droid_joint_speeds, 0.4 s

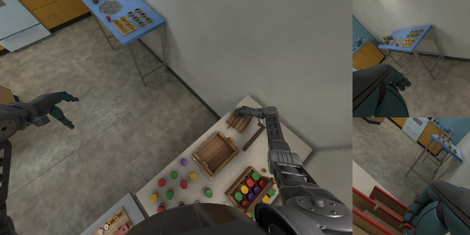R joints 11 34 12 44 75 -62 -92, 447 -552 856, 2 1 -100, 78 62 2, 12, tips 15 33 124, 24 60 125, 6 60 125, -10 40 66. L joints 8 62 8 130 56 -89 31, 460 363 1290, 0 0 -100, -100 0 0, 96, tips 15 12 123, 21 -106 124, 4 -106 125, -13 -107 122. Torso joints 585. Base. Camera 213 -10 1722, 33 -6 -94, -18 -98 0

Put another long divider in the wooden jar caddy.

[0.00, 0.00, 0.00, 0.00, 0.00, 0.00, 0.00, 0.98, 0.000, 0.013, 0.000, 0.000, -0.013, 0.002, 0.000, -0.011, 0.002, 0.000, 0.000, 0.000, 0.00, 0.00, 0.00, 0.00, 0.00, 0.00, 0.00, 0.00, 0.000, 0.000, 0.000, 0.000, 0.000, 0.000, 0.000, 0.000, 0.000, 0.000, 0.000, 0.000, 0.000, 0.000, 0.000, 0.000]
